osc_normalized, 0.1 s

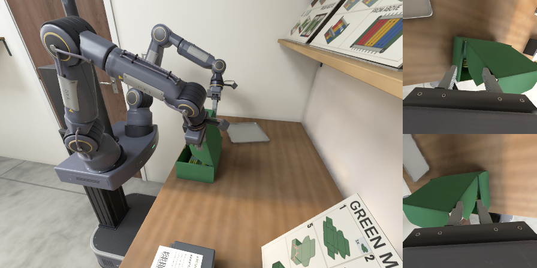R 477 -137 1025, 2 46 -89, -10 -88 -46, 29. L 480 154 1018, 0 -47 -88, 7 -88 47, 54. Base. Camera 593 -679 1381, -18 85 -50, 98 21 0

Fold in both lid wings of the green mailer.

[-0.070, 0.001, -0.046, 0.000, 0.000, 0.000, 0.45, -0.073, 0.002, -0.043, 0.000, 0.000, 0.000, 0.00, 0.000, 0.000, 0.000]
